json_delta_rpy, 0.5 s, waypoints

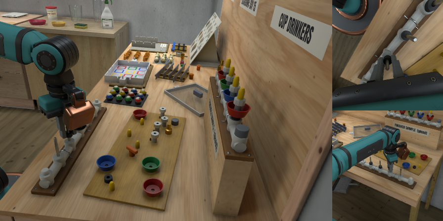R 436 -38 76, 0 0 -100, 65 76 0, 20. Camera 729 -625 496, -3 88 -48, 100 6 6

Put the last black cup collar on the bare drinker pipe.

{"arm": {"position": {"x": -0.6, "y": -0.1, "z": -16.0}, "grip": 0.29}}
